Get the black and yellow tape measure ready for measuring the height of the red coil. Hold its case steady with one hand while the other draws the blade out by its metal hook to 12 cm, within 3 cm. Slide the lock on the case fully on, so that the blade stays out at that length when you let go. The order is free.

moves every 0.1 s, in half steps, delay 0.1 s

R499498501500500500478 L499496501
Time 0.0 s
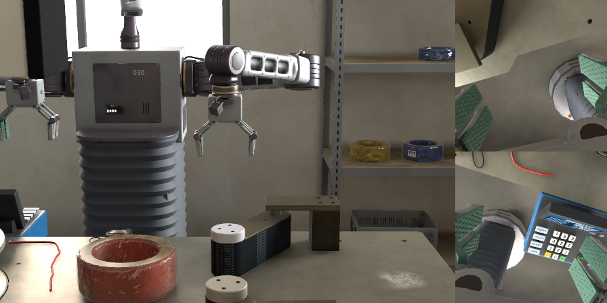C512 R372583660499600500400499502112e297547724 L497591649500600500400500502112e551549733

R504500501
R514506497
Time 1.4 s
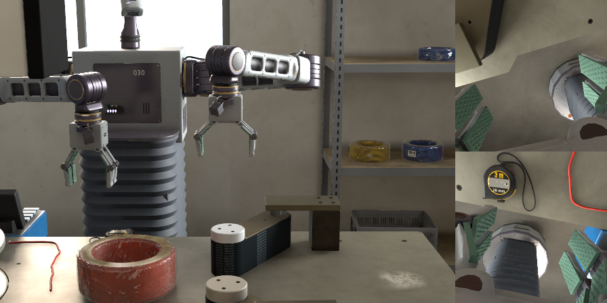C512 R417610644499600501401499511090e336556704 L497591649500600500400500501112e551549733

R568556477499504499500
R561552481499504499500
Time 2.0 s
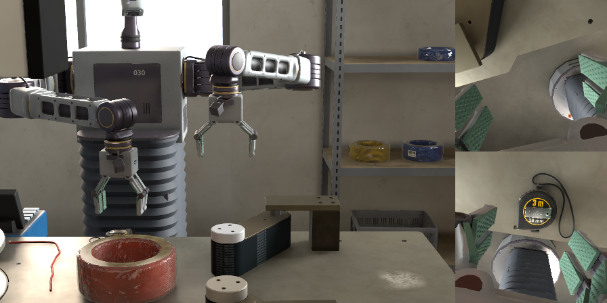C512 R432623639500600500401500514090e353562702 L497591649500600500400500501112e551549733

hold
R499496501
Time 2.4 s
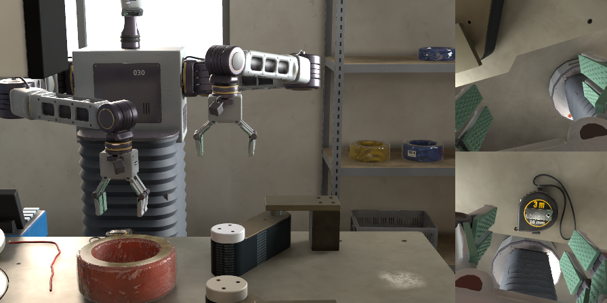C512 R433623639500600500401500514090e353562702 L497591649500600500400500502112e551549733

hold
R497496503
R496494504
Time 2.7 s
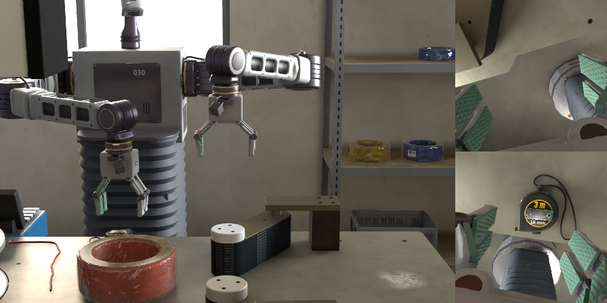C512 R433623639500600500401500514090e353562702 L497591649500600500400500501112e551549733

R496494504
hold
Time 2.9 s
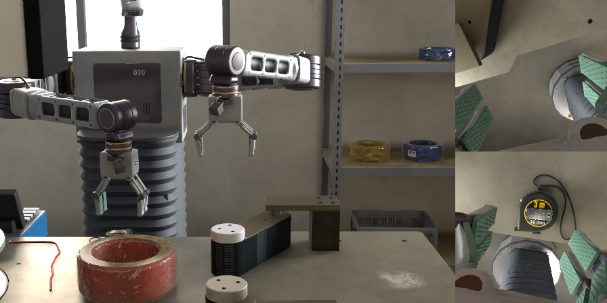C512 R432623639500600500401500514090e353562702 L497591649500600500400500501112e551549733

R497496503
hold
R497498503500502500494
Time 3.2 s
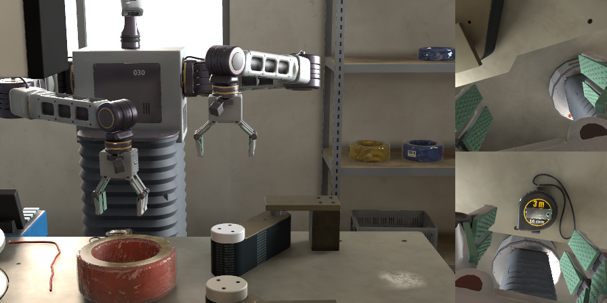C512 R432623639500600500401500514090e353562702 L497591649500600500400500501112e551549733

R497506497500500500500
R494516489500498500500
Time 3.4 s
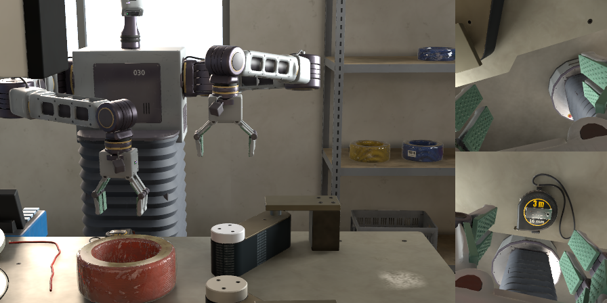C512 R432623639500600500401500515084e353562702 L497591649500600500400500501112e551549733

R491530480499496499500
R488544477499494499500
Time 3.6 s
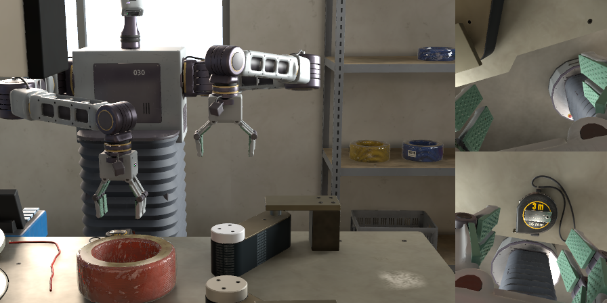C512 R432626637500600500401500513084e354564702 L497591649500600500400500501112e551549733

R490550482
R493546490
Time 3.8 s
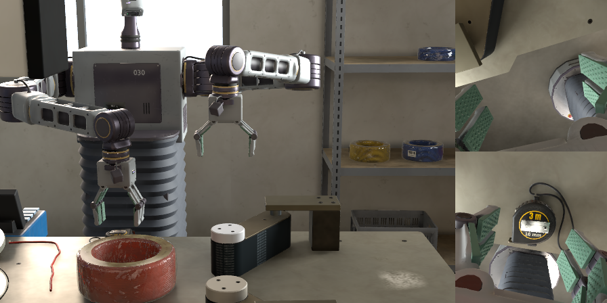C512 R431631634500600500401500511084e356567702 L497591649500600500400500501112e551549733

R496536496
R499528501
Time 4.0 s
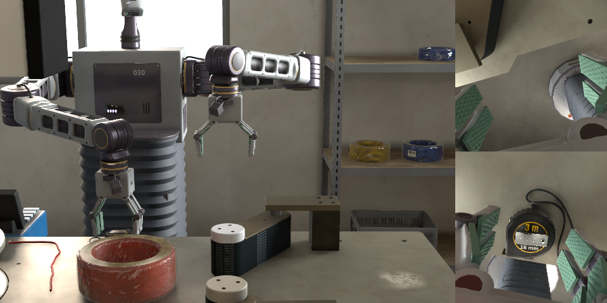C512 R430637633500600500401500511084e356569703 L497591649500600500400500501112e551549733

R499514504
R497502503
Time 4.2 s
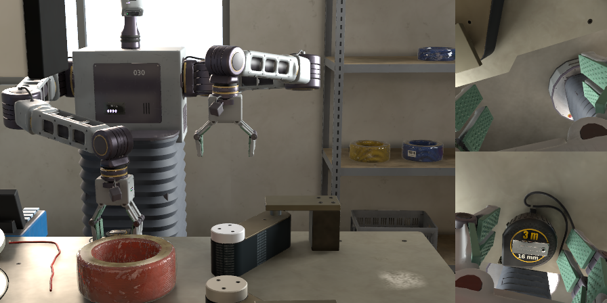C512 R430639633500600500401500511084e357570703 L497591649500600500400500501112e551549733

hold
R499496501500498500460
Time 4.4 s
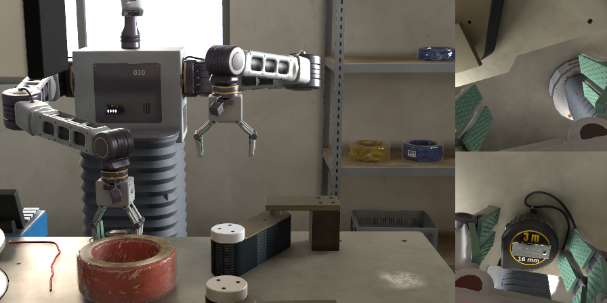C512 R430639633500600500401500511084e357570703 L497591649500600500400500501112e551549733

R499496501500498500460
R497496503500500500460
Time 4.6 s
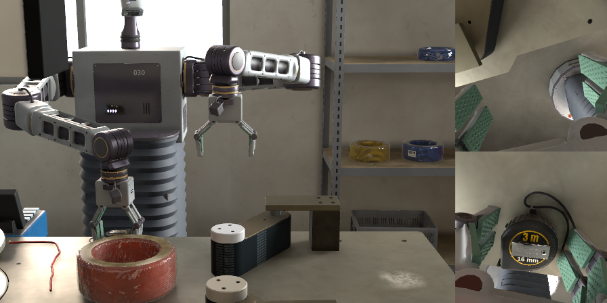C512 R430639633500600500401500510073e357570703 L497591649500600500400500501112e551549733

R497496503500502500460
R497496503500500500490
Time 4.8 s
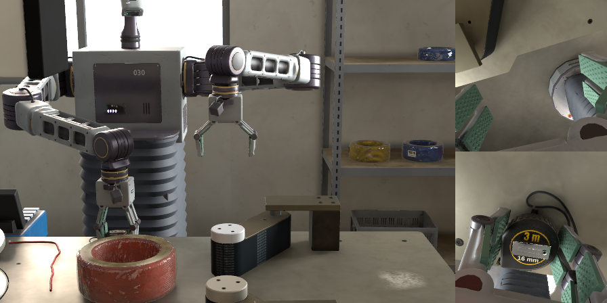C512 R430639633500600500401500510062e357569703 L497591649500600500400500501112e551549733

R497496503500500500490
R497496503500500500490
hold
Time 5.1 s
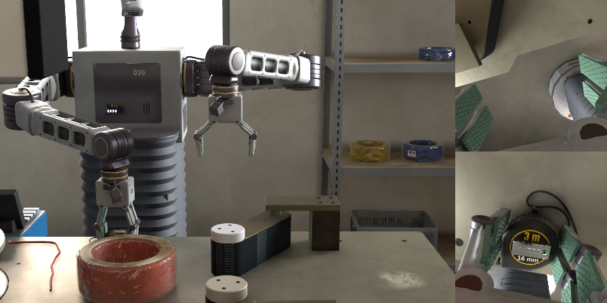C512 R430639633500600500401500510062e357569703 L497591649500600500400500501112e551549733

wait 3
R499482501500504500500 L493498501499498501460
R499466501501508499500 L486498503499496504460
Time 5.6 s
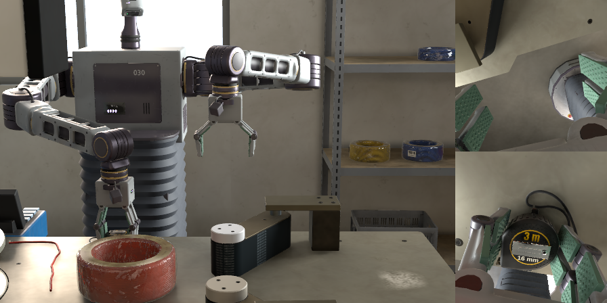C512 R430639633500600500401500511062e357569703 L497591649500600500400500501112e551549733

R499442504506516497500 L473500502499494510460
R496428504510526496500 L463502500499492516500
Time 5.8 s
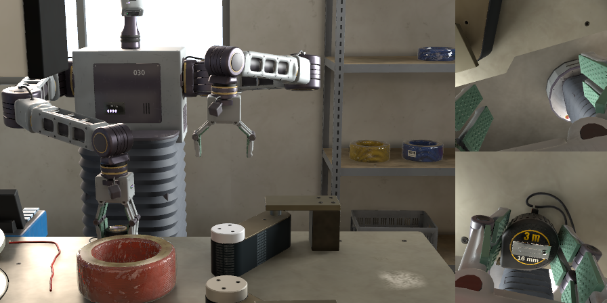C512 R430634633501600502401501517062e357567702 L495592649497600499400497499112e551549733

R497434503513532493500 L452506500497488520500
R497456503513534493500 L445508499496486524500
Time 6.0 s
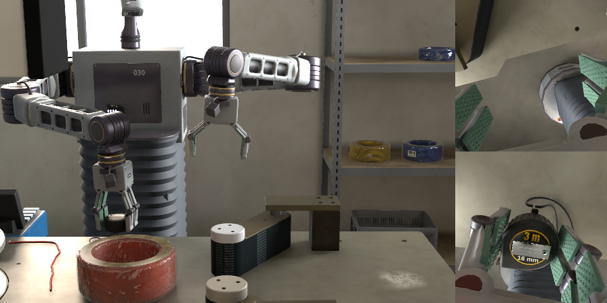C512 R430625633505600507405502531062e356564702 L488593649488599498401488493094e551550733

R497476503513534493500 L441508498497486525467
R497486503514536491500 L439508496497486525500
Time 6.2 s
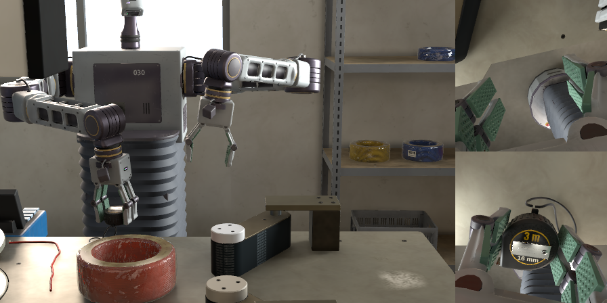C512 R430623633509599511410503544062e357564702 L482594648479598496403478488070e551552733

R497490503514536491500 L439508499496484527500
R494490503513534493500 L441508501496484527500
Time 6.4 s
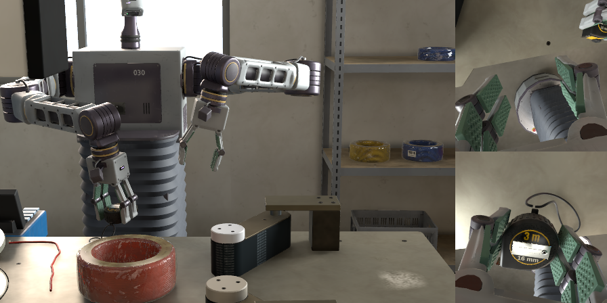C512 R430623633513598515417503555062e356565702 L476596648470595493407469483070e551554733

R497490503513534493500 L442506499496484527500
R497490503513536493500 L441508498497486525500e500510500
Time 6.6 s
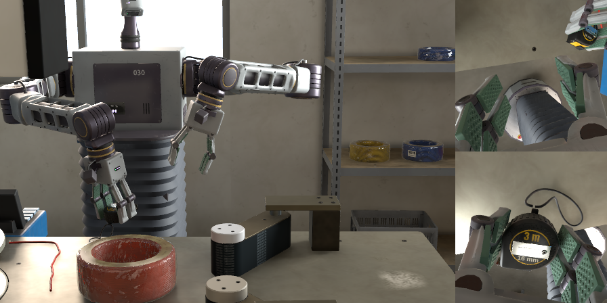C512 R430622633517597517423502563062e356566702 L471597648463593491410462479070e552556733

R497490503513536493500 L441506498496486524500e499514496
R497490503514534491500 L441506498496486524500e500518497
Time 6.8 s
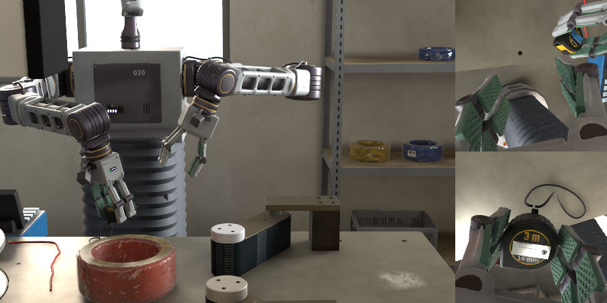C512 R430622633522596519432501573062e354566702 L465598647456589488415454475070e552557734

R496490501514534491500 L441508498496484527500e500516497
R496494504514534494500 L443510498497484525500e499520499
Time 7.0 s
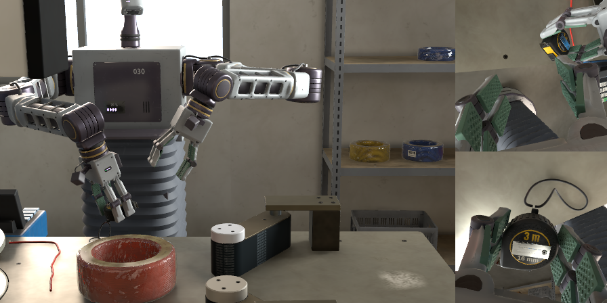C512 R429621633527594521442499581062e353567702 L459599647448584484421446471070e552558734

R497490503511532494500 L449506498496488521500
R497488503511530494500 L459502499496490518500
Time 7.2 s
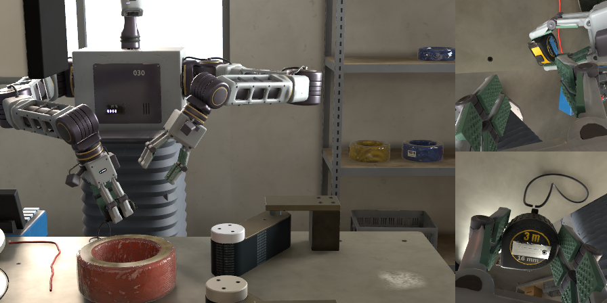C512 R430621633531593521452496588062e351568703 L453600646442579481427439468070e552561734

R496492501508522494500 L470502502497492514500
R499494504504514496500 L482500502
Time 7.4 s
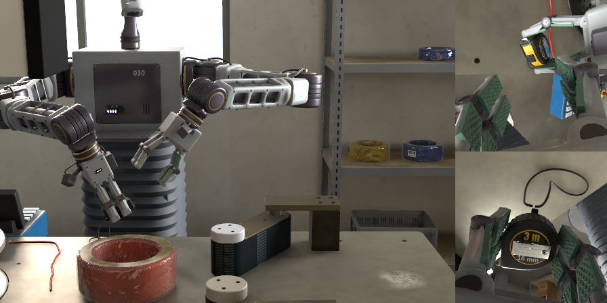C512 R429620633535591522460494592062e349569703 L450600646439576478432435466070e552562734

L490498502500498503500
R497496503501502499500
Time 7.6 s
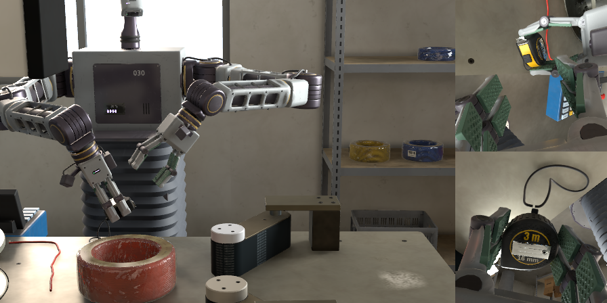C512 R429620633536591521463493593062e348569703 L449601646438575478433434466070e552562734

hold
R497496503500500500500
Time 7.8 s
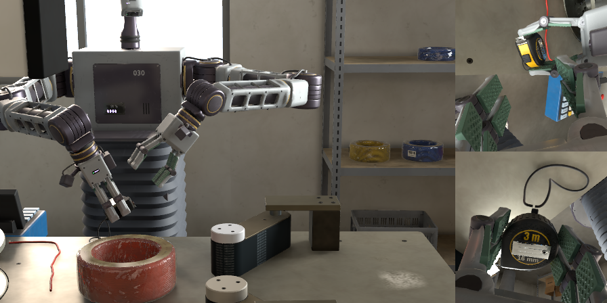C512 R429620633537591522463493593062e348569703 L449601646438575478433434466070e552562734

hold
hold
L497496503
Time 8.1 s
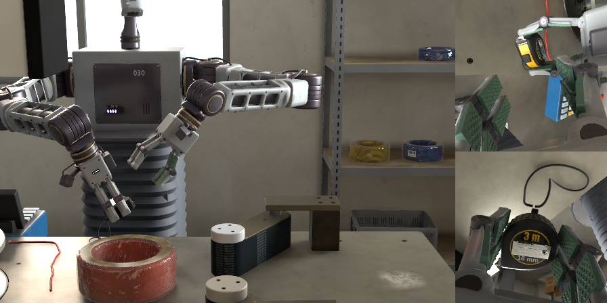C512 R429620633536591522463493593062e348569703 L449601646438575478433434466070e552562734

L496494504
hold
hold
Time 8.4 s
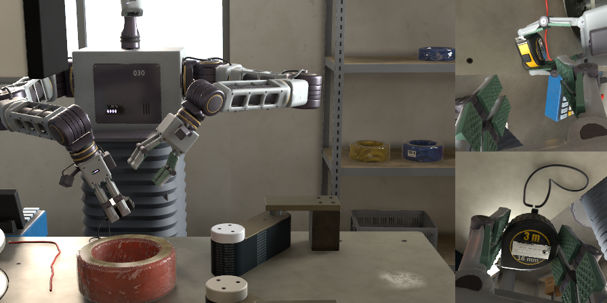C512 R429620633536591522463493593062e348569703 L449600646438575478433434466070e552562734

hold
L494502503499502504460
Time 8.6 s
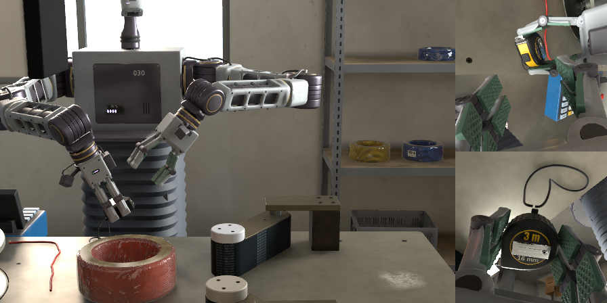C512 R429620633536591522463493593062e348569703 L449600646438575478433434466070e552562734

L490508504499504507460
L483520506497506514460
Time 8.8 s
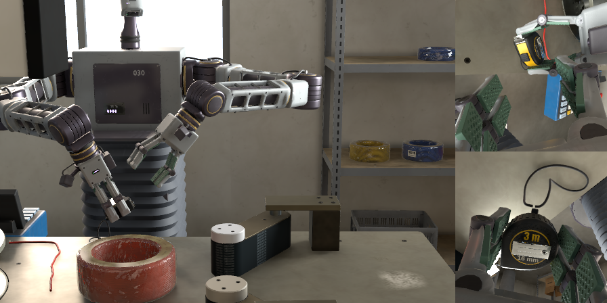C512 R429620633536591521463493593062e348569703 L448601646436573478434432467059e552563734

L473528507497508520460
L468536507499508524460
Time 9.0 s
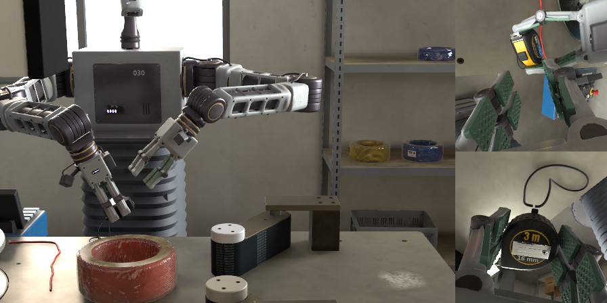C512 R429620633536591521463493593062e348569703 L446605647430569480438428469021e552566734

L468536507497510525500
L469536503497508523500
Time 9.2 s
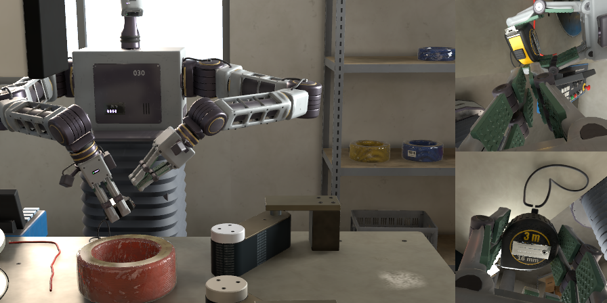C512 R429620633536591521463493593062e348569703 L442609647423562482444422472000e552571734

L473532499497506520500
L480520492497502514500
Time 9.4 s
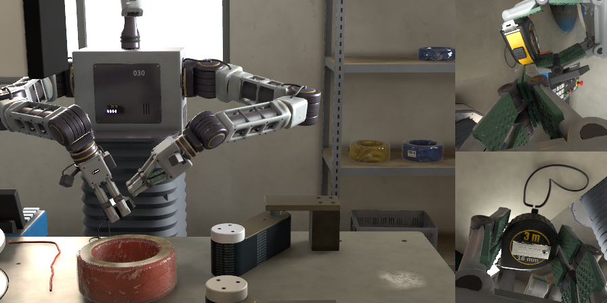C512 R429620633536591522463493593062e348569703 L439613647419556483449418474000e551575734

L487514487497500509500
L494504483
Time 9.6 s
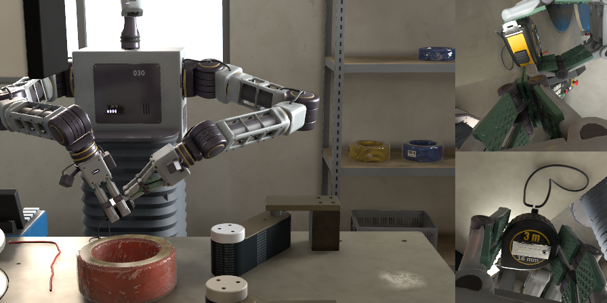C512 R429620633536591521463493593062e348569703 L438615645416552483452416475000e550577733

L504500484
L508498483
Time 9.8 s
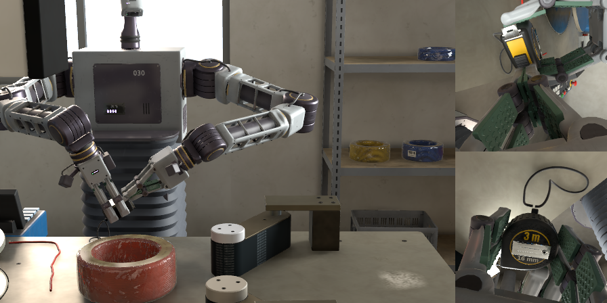C512 R429620632536591521464493593062e348569703 L438615644416552484452416475000e549578733

L510498482
L507500487
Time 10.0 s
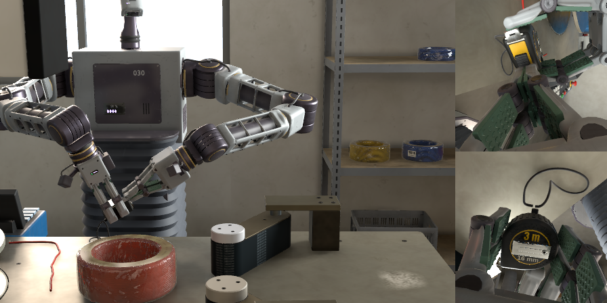C512 R429621632536591521465493593062e348569703 L439615643416552484452416475000e549578732

L503498491
L501496501
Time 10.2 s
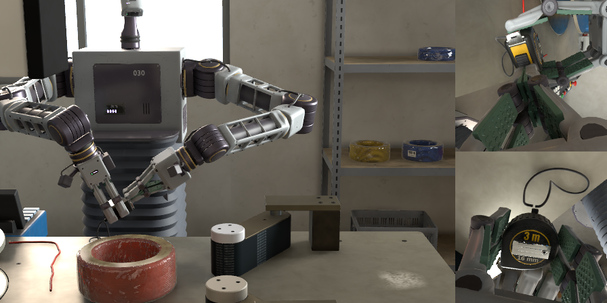C512 R429621632536591521465493593062e348569703 L439615643416552484452416475000e548578732

L504494510499496499500e507492507
R502494510 L516490507497492500500e513490513
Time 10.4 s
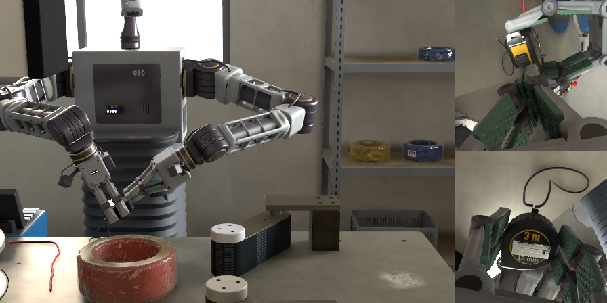C512 R429620633536591521464493593062e348569703 L440615644416552482453415475000e549577733

L528488497494488503520e516494518
L534492474492486503500
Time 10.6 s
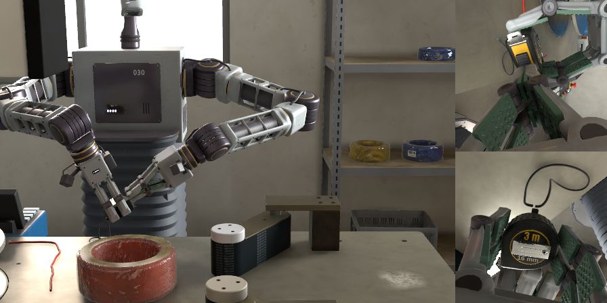C512 R430620633537591521464493593062e349569703 L442614644416550479455414475004e551577735

L536496446490480504500
L542498420486474506500
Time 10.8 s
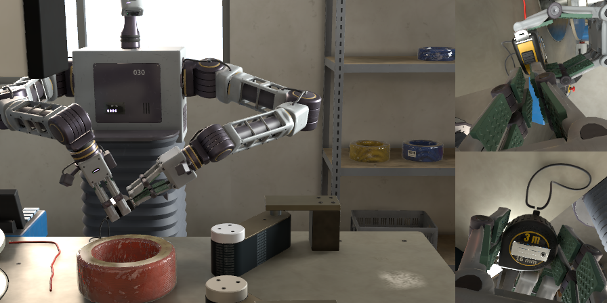C512 R429619631538591519467493594063e349569703 L443615641416549475457413475023e552577736

R497502520500490500490 L547498406483470506500
R506494525500486500460 L543502419487474504500
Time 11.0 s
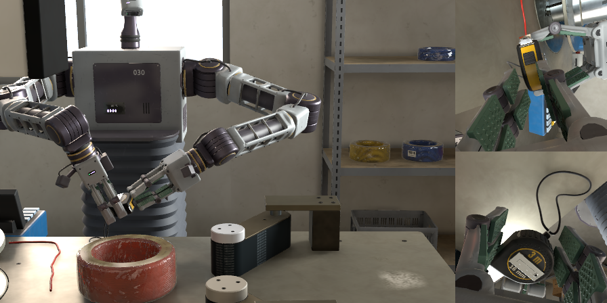C512 R429621632537591520467492594068e349569703 L449614632418545465461411477025e551579736

R504490516499490499490 L517506455492484503500
R497494506499494499490 L504498482496490501500
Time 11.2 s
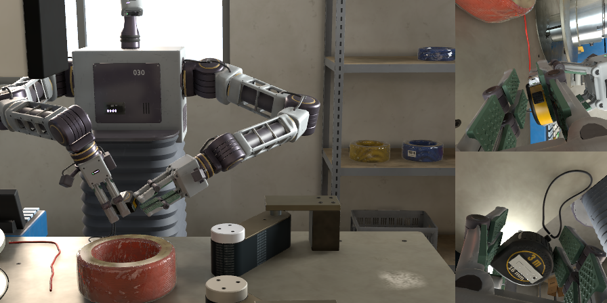C512 R430620633536591521464492593068e349569703 L451615626419542459464409477026e550581736

R494496503499496499490
hold
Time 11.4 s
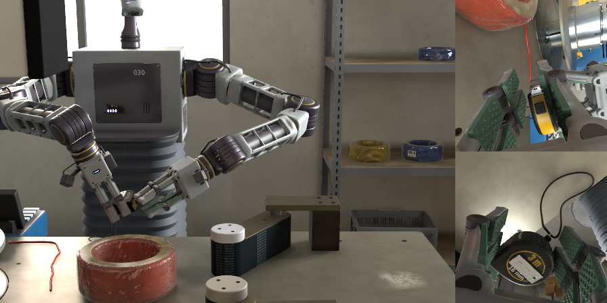C512 R429620633536591522462493592068e348569703 L451615626420542457465409477026e550581736

hold
L500496503499500499500
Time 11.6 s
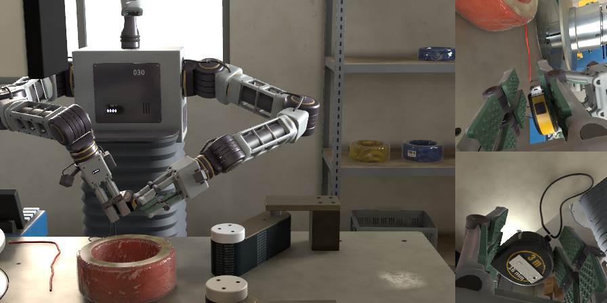C512 R429620633536591521462493592068e349569703 L451615626420542457465409477026e550580736

hold
hold
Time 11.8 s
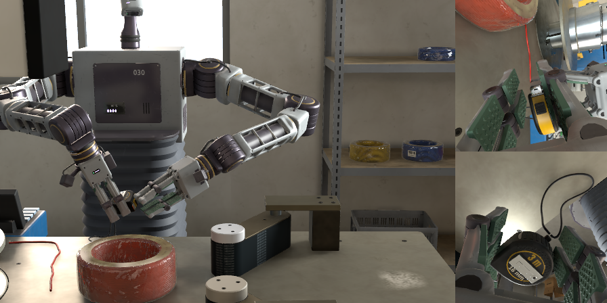C512 R429620633536591521462493592068e349569703 L451615626420542457464409477026e551580736

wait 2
R499496504501502499500 L503492506
L513488510
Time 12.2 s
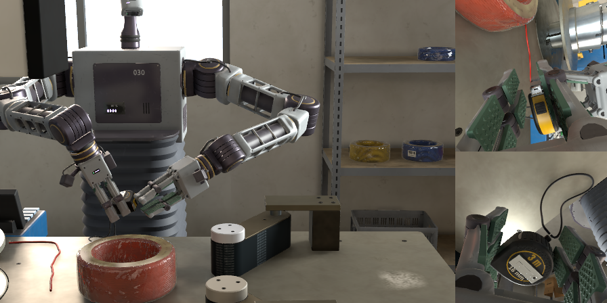C512 R429620633536591522463492593068e349569703 L452615626420542457464409477026e551580736

L526482517
L536478524
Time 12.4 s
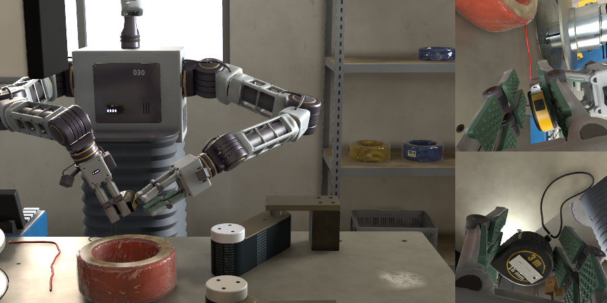C512 R429620633536591522463492593068e348569703 L454614627420542457464409477026e553579738

R497498503497496500500 L546474531501500496500
R497500500494492503500 L547474535506500491500
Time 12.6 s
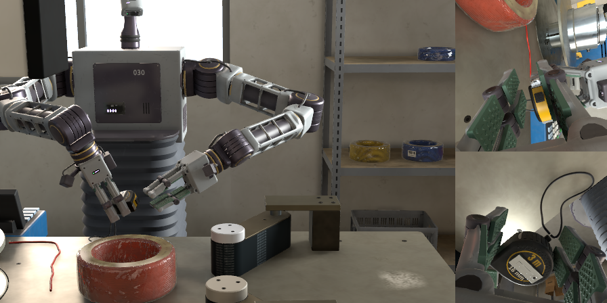C512 R429621633536591521461493592068e348569703 L461611631421544457463410476026e556578742

R497504500492484503500 L534484534510498484500
R497506500489478506500 L514500528513498479492e509466503
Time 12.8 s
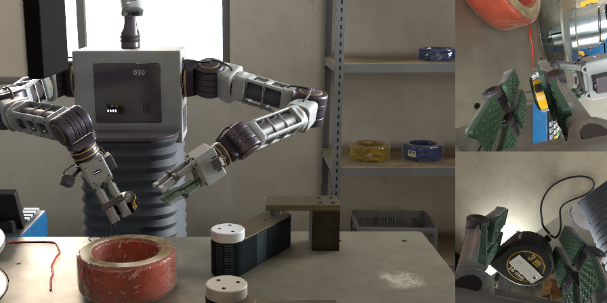C512 R429621633534592521457495590068e350569703 L464610634423549458459413474026e558574745

R497510500487472507500 L503508523515496476500e498468487
R499510499487470507500 L500510520515496476500e494474483
